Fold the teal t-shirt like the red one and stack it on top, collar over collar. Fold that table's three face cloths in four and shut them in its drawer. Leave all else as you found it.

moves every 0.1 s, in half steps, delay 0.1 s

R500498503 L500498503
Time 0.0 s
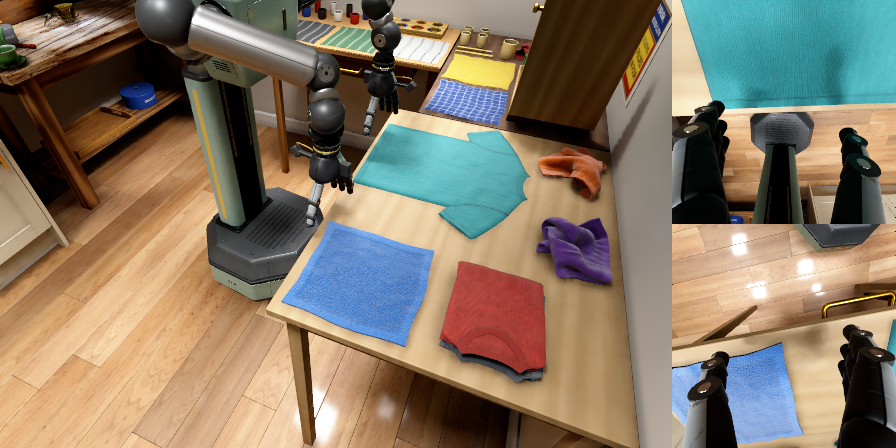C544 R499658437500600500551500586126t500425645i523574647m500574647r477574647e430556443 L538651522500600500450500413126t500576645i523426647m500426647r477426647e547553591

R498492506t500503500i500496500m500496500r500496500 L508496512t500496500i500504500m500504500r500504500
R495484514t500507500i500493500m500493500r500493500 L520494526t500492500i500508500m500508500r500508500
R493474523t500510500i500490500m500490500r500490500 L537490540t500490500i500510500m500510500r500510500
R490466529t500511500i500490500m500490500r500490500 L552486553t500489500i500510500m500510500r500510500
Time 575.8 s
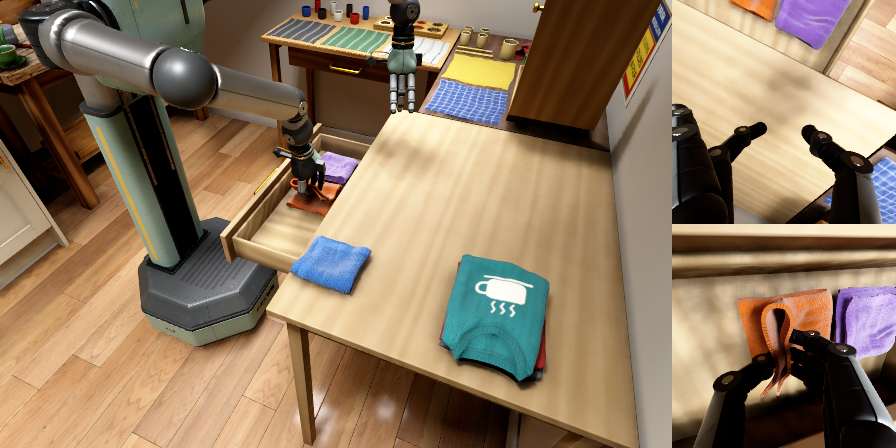C544 R487686483510596524539474588004t500489645i523512646m500511646r477511647e438573419 L551638521503598480506520598040t500530645i523399631m500472647r477398629e495548586

R493522488506500498500
R495514493504500498500
R497506497
hold
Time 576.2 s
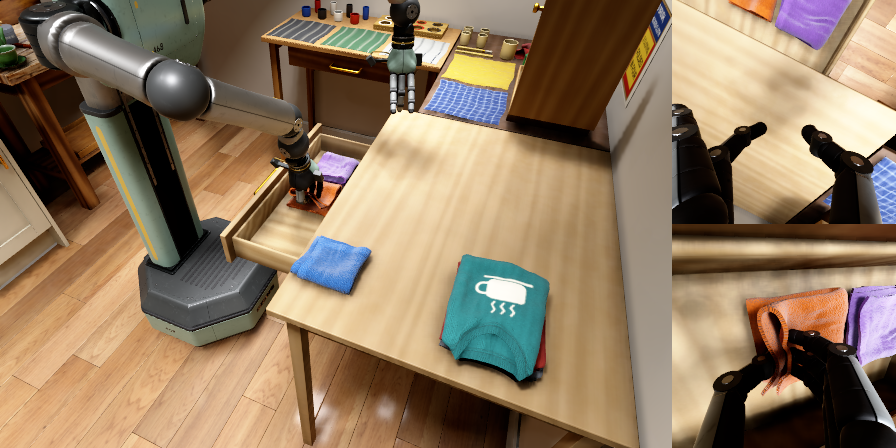C544 R486690480512595528538470587004t500489645i523512646m500511646r477511647e436577415 L551638521503598480506520598040t500530645i523399631m500472647r477398629e495548586

hold
hold
R497498499t500494500i500503500m500504500r500503500
R497498497498500501500t500489500i500506500m500509500r500506500
R495498493494500502500t500484500i500509500m500513500r500510500
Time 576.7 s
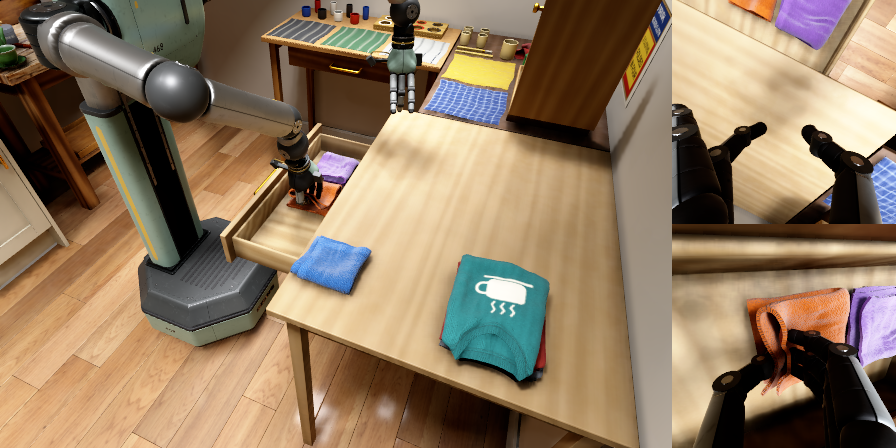C544 R486691480512595528538470587008t500487645i523513646m500512646r477513646e436577415 L551638521503598480506520598040t500530645i523399631m500472647r477398629e495548586

R495500493493500503500t500486500i500511500m500513500r500511500
R495500493493500503500t500491500i500510500r500510500
R494498492493500503500
R494498492493500503500i500503500r500503500
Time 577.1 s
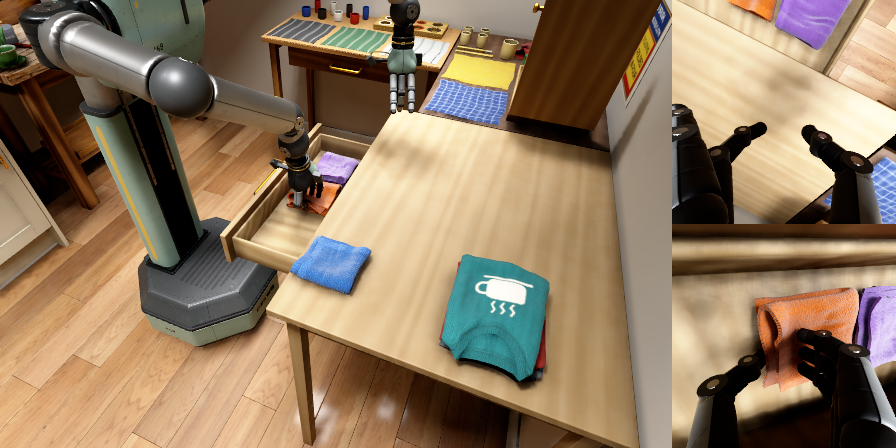C544 R485691479510597523539475589035t500473645i523524646m500525646r477524647e437576417 L551638521503598480506520598040t500530645i523399631m500472647r477398629e495548586

R494498492491500504500
R495500493491500504500
R493500494493500503500
R493500494494500502500
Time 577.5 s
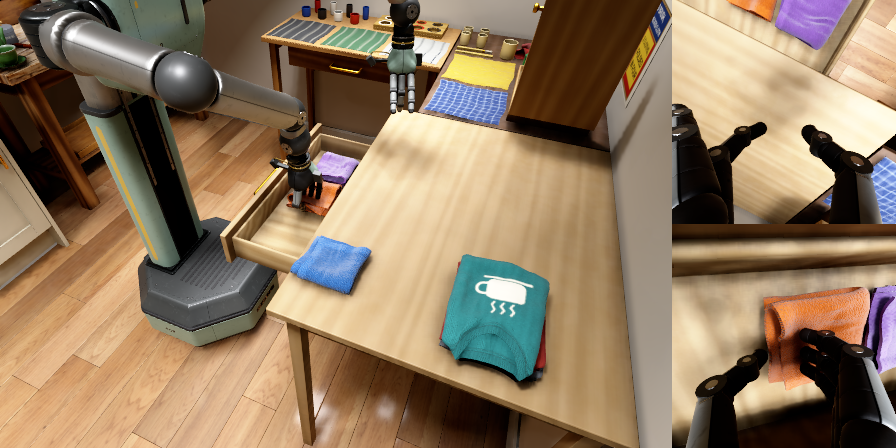C544 R484691477507598517539482590037t500472645i523526646m500526646r477526647e439575419 L551638521503598480506520598040t500530645i523399631m500472647r477398629e495548586

R496498495496500502500
R497498497
hold
hold
hold
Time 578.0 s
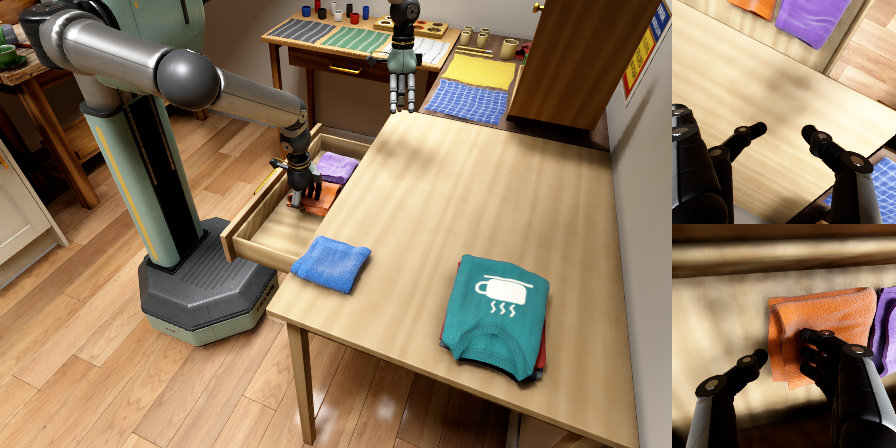C544 R483691476506599515540484590037t500472645i523526646m500526646r477526647e439574420 L551638521503598480506520598040t500530645i523399631m500472647r477398629e495548586

R497478499498500501500t500496500i500504500m500504500r500504500
R497454497496500502500t500493500i500507500m500507500r500507500
R497432493496500500500m500506500e496448495
R495420489496498500500t500496500
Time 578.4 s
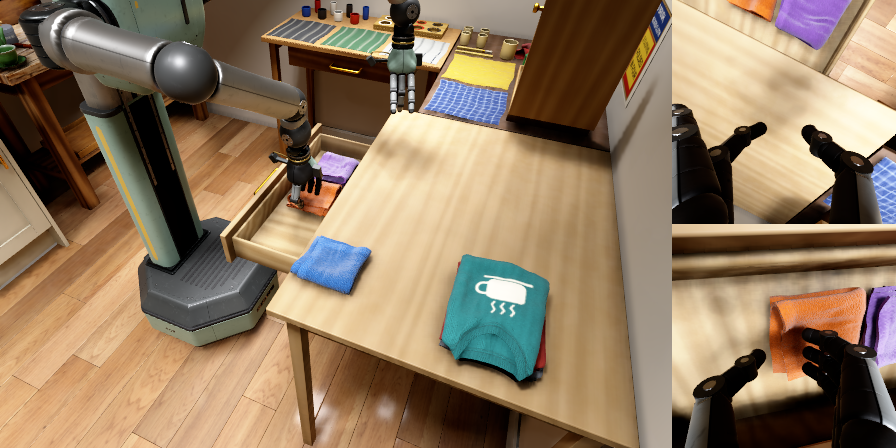C544 R483685476505599513540486591045t500468645i523530647m500531647r477530647e439571420 L551638521503598480506520598040t500530645i523399631m500472647r477398629e495548586

R494418481494486501500
R491428474494474501500
R492428462494468501500
R492428451496468500500
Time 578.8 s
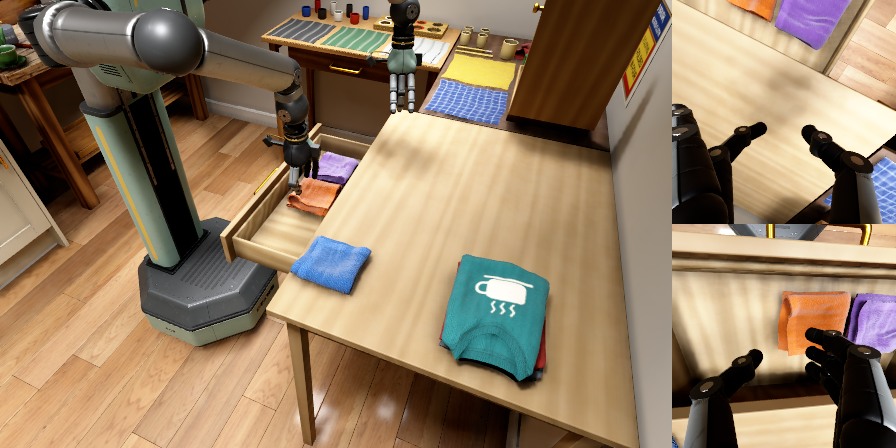C544 R482668471504599509527490596049t500466645i523533647m500533646r477533647e436558418 L551638521503598480506520598040t500530645i523399631m500472647r477398629e495547586

R490436446496468500500e469444483
R492444440496468500500
R495458448496466500500
R499472452496466500500
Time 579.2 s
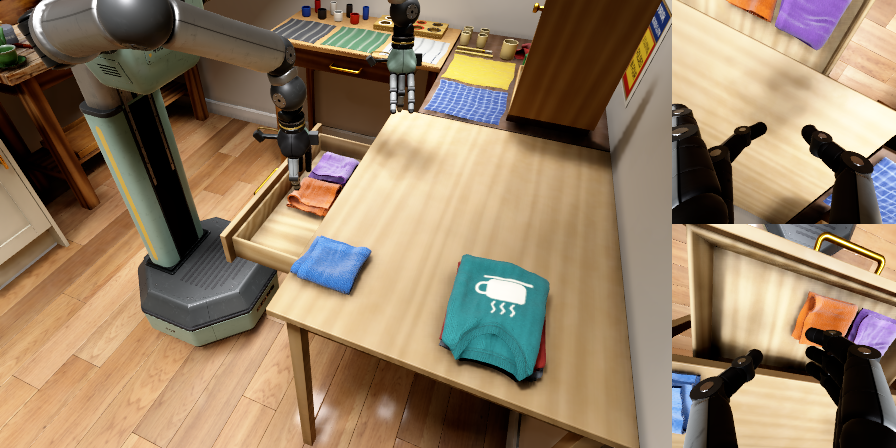C544 R481655459503600507503493600049t500466645i523533647m500533646r477533647e429546413 L551638521503598480506520598040t500530645i523399631m500472647r477398629e495548586

R504480448496468500500
R508480444496468500500
R511478439496466500500e485500485
R511478434498466501500e486516478
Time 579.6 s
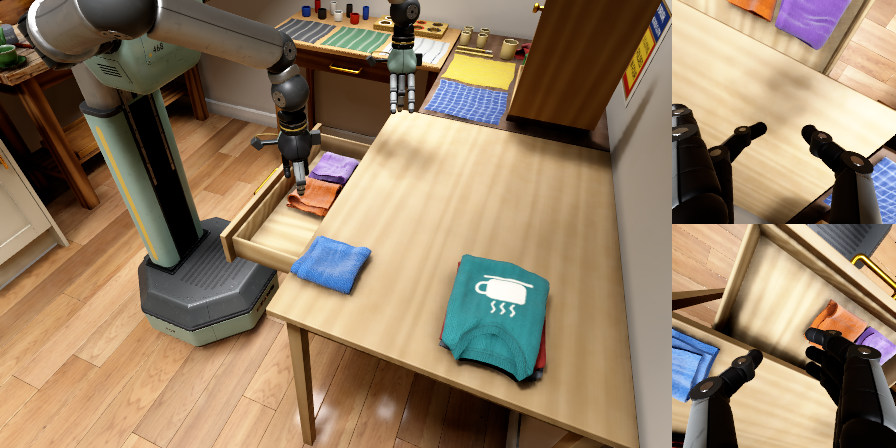C544 R482650447501600504478496597049t500466645i523533647m500533646r477533647e425541411 L551638521503598480506520598040t500530645i523399631m500472647r477398629e495548586

R512482432498466501500e487514480
R514484431497468499500e491504489
R515486435496468500500e497508493
R517488438496466500500e503512497
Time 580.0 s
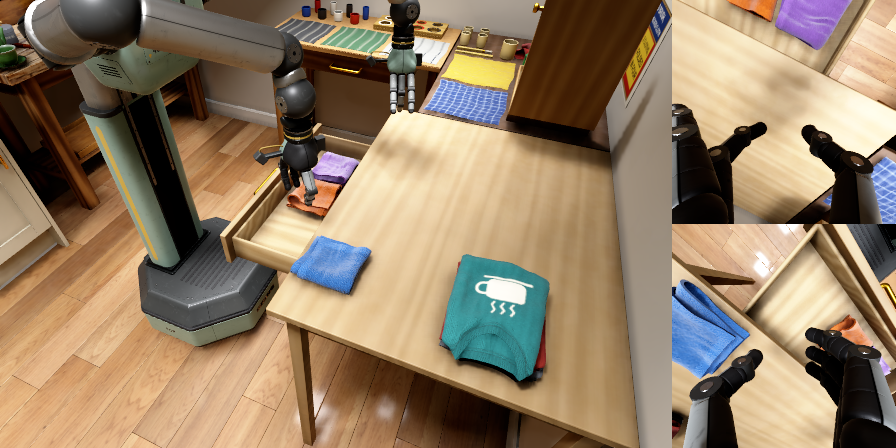C544 R485647432500600503455498589049t500466645i523533647m500533646r477533647e421543407 L551638521503598480506520598040t500530645i523399631m500472647r477398629e495548586

R517492445496466500500e506512499
R520494446496466500500e510514502
R524496439497466499500
R529500435499466498500e517518508
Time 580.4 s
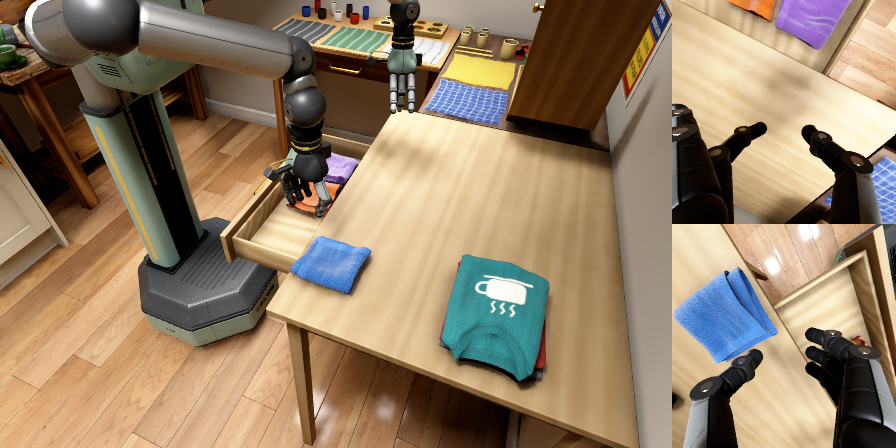C544 R490645420500600500433500574049t500466645i523533647m500533646r477533647e421545405 L551638521503598480506520598040t500530645i523399631m500472647r477398629e495547586

R534502433499466498500e525526513
R535504435500468500500e534526522
R535508441499468498500e540532526
R537512449499466498500e542538532
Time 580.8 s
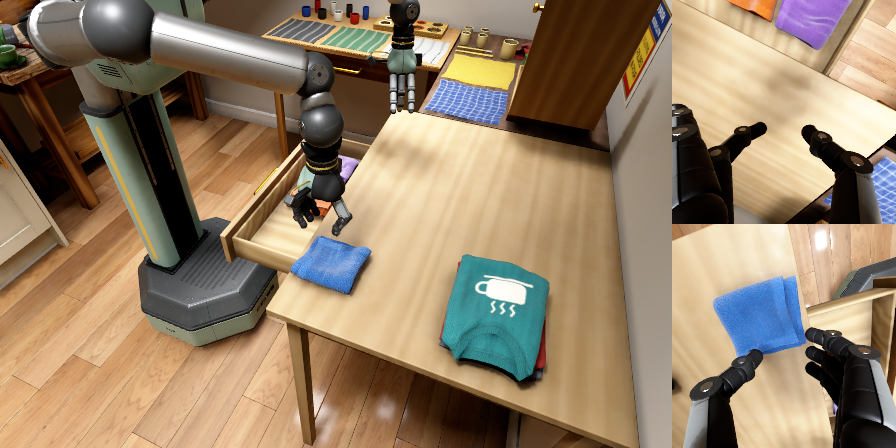C544 R498646405500600501417499556049t500466645i523533647m500533646r477533647e425549408 L551638521503598480506520598040t500530645i523399631m500472647r477398629e495548586

R530512463497474499500e540538533
R520508476497482499500e531534526
R509504490
hold
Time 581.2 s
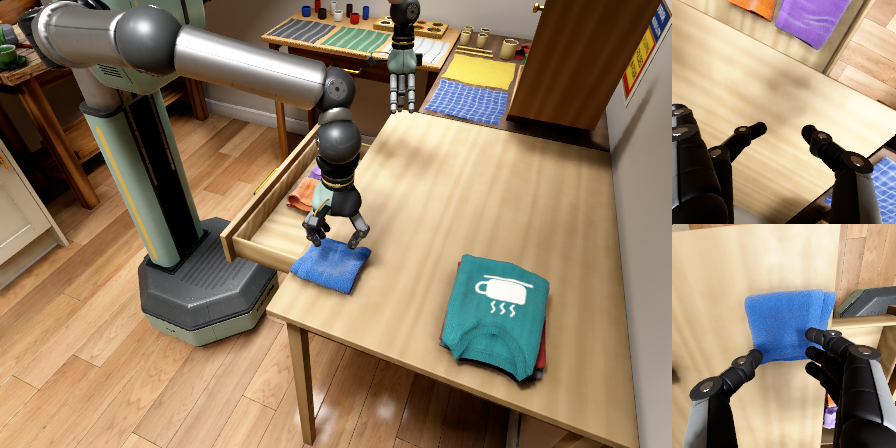C544 R504649398500600500408500540049t500466645i523533647m500533646r477533647e432556413 L551638521503598480506520598040t500530645i523399631m500472647r477398629e495548586

hold
hold
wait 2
R496500502
hold
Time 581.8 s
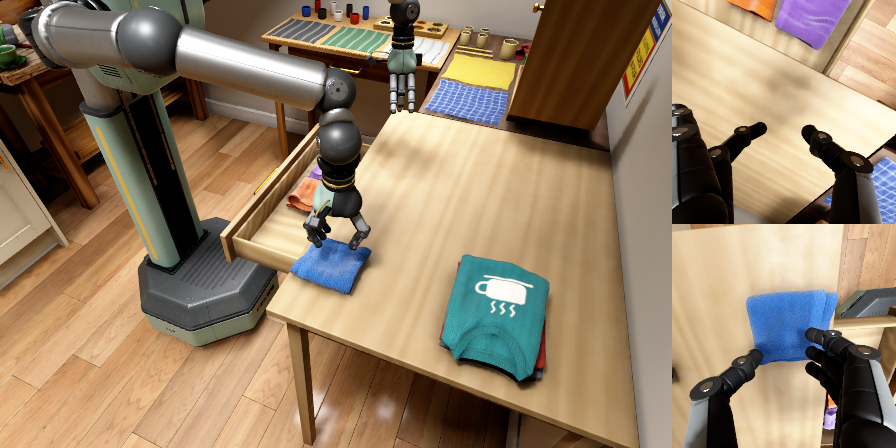C544 R504649398500600500408500540049t500466645i523533647m500533646r477533647e432556413 L551638521503598480506520598040t500530645i523399631m500472647r477398629e495548586

R494500502
hold
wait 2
R498508501t500503500i500497500m500497500r500497500
R500520500t500505500i500495500m500495500r500495500
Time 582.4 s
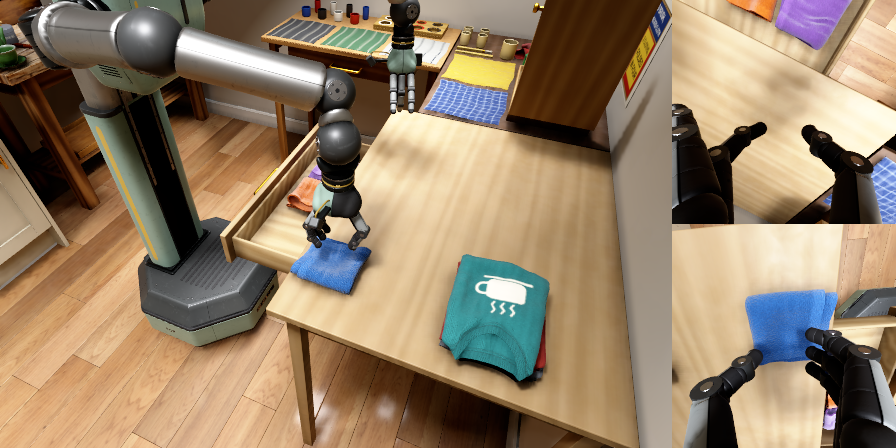C544 R504649398500600500409500540049t500466645i523533647m500533646r477533647e432556413 L551638521503598480506520598040t500530645i523399631m500472647r477398629e495548586

R501532497
R501540497t500505500i500495500m500495500r500495500
R502544499t500505499i500497499m500498499r500497499
R502540499t500501500i500499500m500499500r500499500e517546514
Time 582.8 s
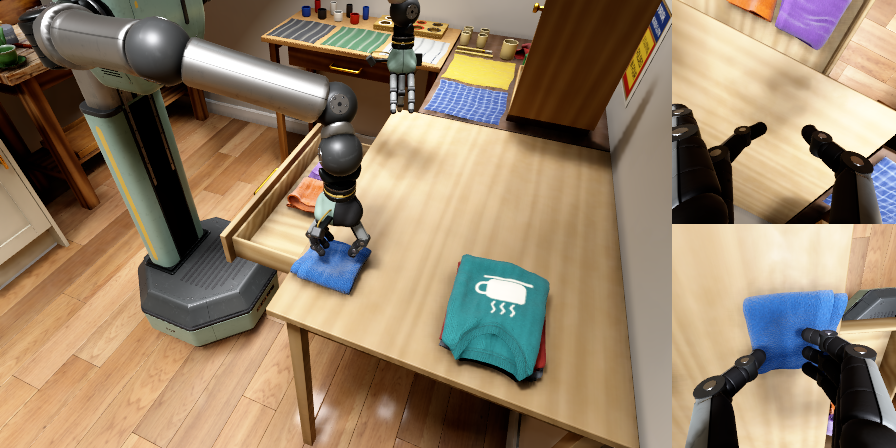C544 R505656397500600500409500540041t500470645i523528647m500528646r477528647e434561414 L551638521503598480506520598040t500530645i523399631m500472647r477398629e495548586

R500532500t500502500i500499500m500499500r500499500
R500522500t500507499i500497500m500496500r500497500
R498510501t500500501i500500501m500501500r500500501
Rm500500501
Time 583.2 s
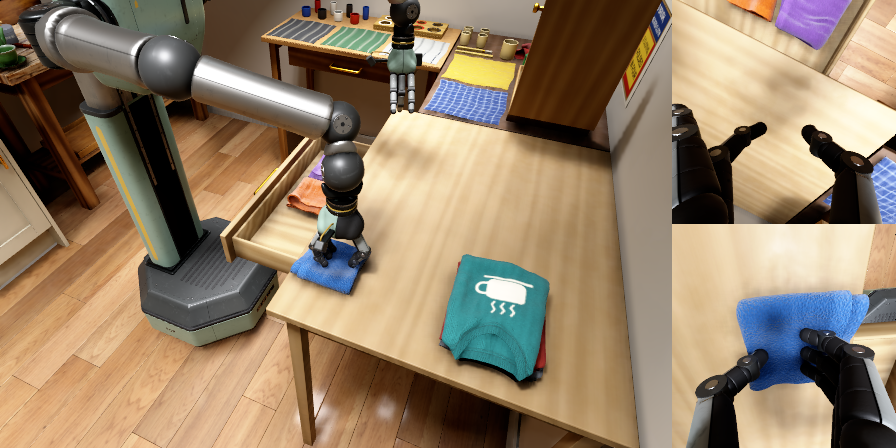C544 R506663397500600500408500540037t500472645i523526646m500527646r477526646e436567416 L551638521503598480506520598040t500530645i523399631m500472647r477398629e495547586

Ri500501500m500501500r500501500
Rt500498500
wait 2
R496500500
R496502500
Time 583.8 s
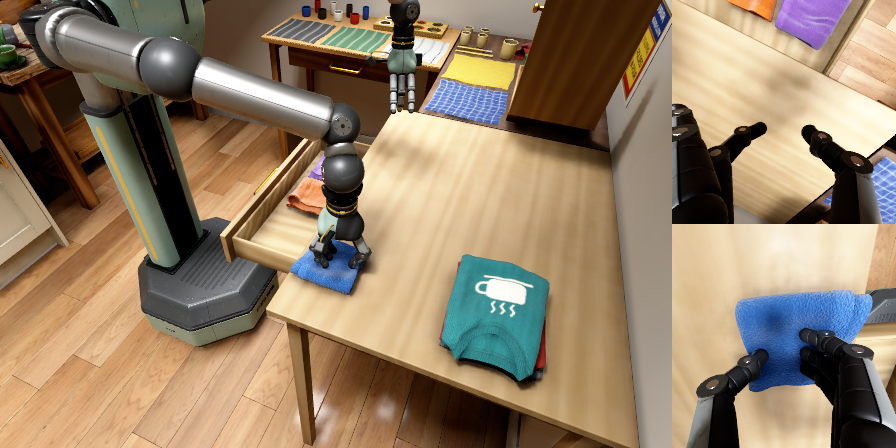C544 R506664397500600500408500540036t500473645i523526646m500526646r477526647e436568416 L551638521503598480506520598040t500530645i523399631m500472647r477398629e495547586

R496502502
R496502502t500499500
R496502502
R496502502
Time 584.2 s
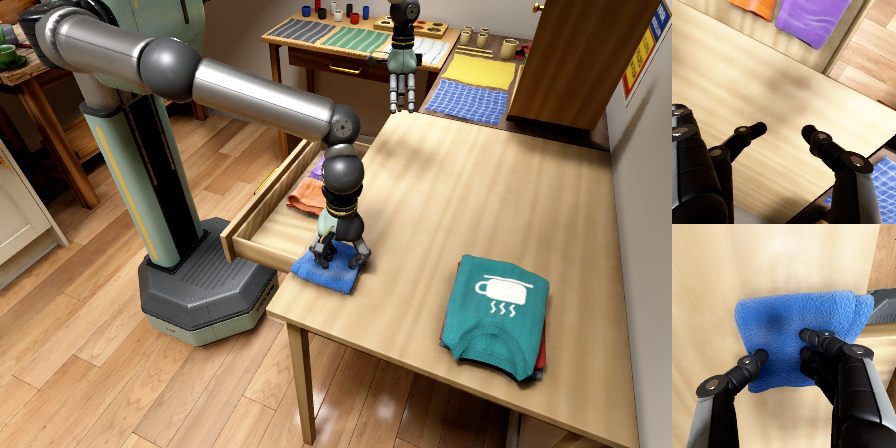C544 R506664397500600500409500540036t500473645i523526646m500526646r477526646e436568416 L551638521503598480506520598040t500530645i523399631m500472647r477398629e495547586

hold
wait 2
R495500504
R496502511
R495502518
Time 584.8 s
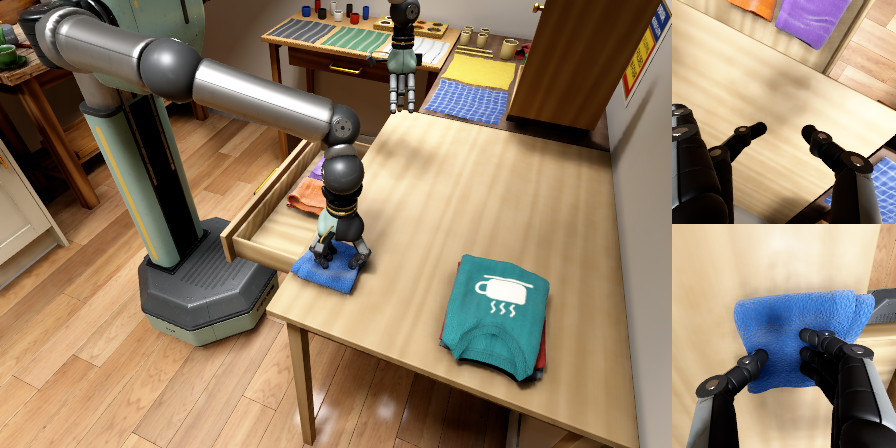C544 R506664397500600500408500540036t500472645i523526646m500526646r477526646e436568416 L551638521503598480506520598040t500530645i523399631m500472647r477398629e495547586

R492500523
R493500525m500500501
R493500525
R494500527i500501501
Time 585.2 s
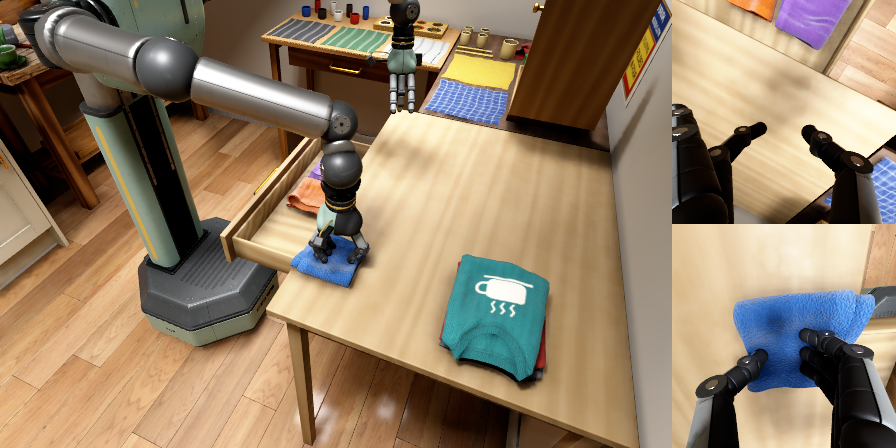C544 R505665402500600500408500540036t500472645i523526646m500526646r477526646e435567414 L551638521503598480506520598040t500530645i523399631m500472647r477398629e495547586

R494502527
R494502527t500499501m500501500r500501501
R494500527
R494502527
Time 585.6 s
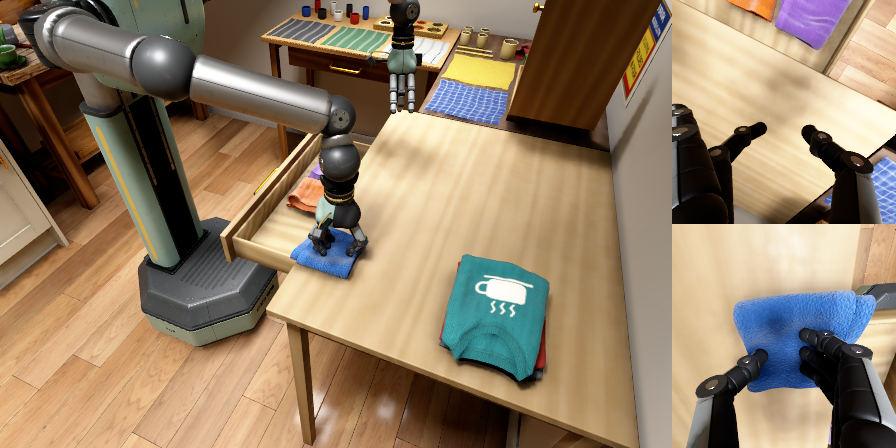C544 R505665407500600500408500540036t500472645i523526647m500525647r477526647e434567414 L551638521503598480506520598040t500530645i523399631m500472647r477398629e495547586

R493502525i500501500
R493502525
R494502527r500502500
R494502527
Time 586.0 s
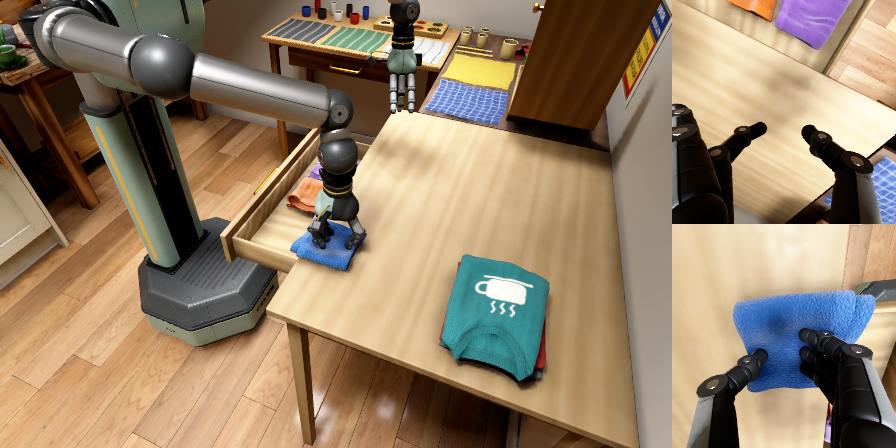C544 R504665413500600500408500540036t500472645i523525647m500525647r477525647e434566413 L551638521503598480506520598040t500530645i523399631m500472647r477398629e495547586

R493502525m500502500
R493502525
R493502525t500500499i500502500
R494502527
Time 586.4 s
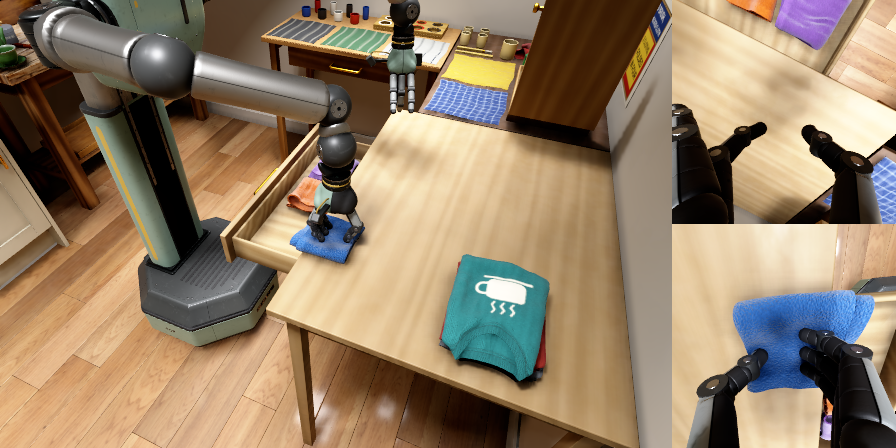C544 R504665418500600499409500540036t500472645i523525647m500526646r477526647e434566413 L551638521503598480506520598040t500530645i523399631m500472647r477398629e495547586

R494502527
R494502522
R495502518
R496502511
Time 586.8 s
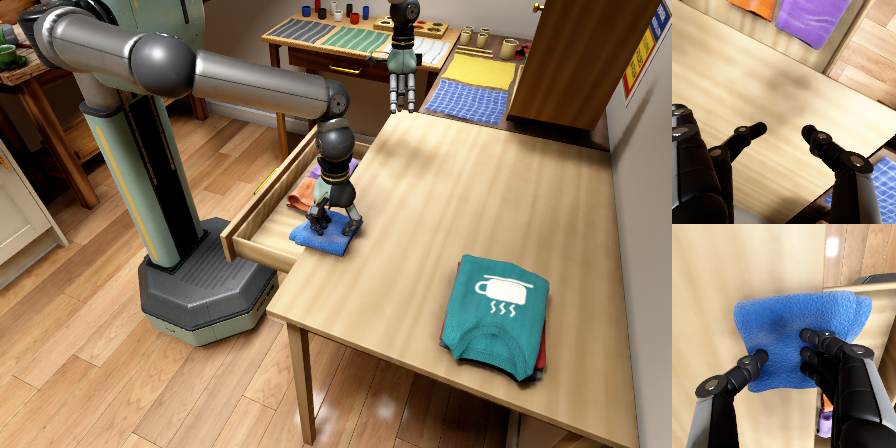C544 R503665423500600499408500540036t500473644i523526646m500526646r477526647e434566413 L551638521503598480506520598040t500530645i523399631m500472647r477398629e495548586

Rt500499501
Rm500501501
hold
Rt500498501m500502501r500502501
R496494502t500494500i500506500m500506500r500506500
R496484502t500490500i500510500m500510500r500511500
